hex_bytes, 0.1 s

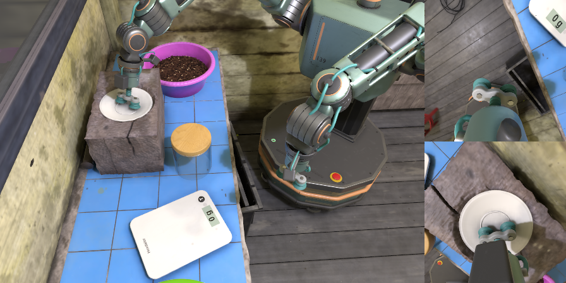R -247 615 694, -20 94 -29, -89 -5 45, 40. L 192 644 449, 0 100 0, -75 0 66, 40. Camera 1322, 0 75 66, 100 0 0

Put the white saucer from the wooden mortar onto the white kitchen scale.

8087FB836800800800000800800800800800800000
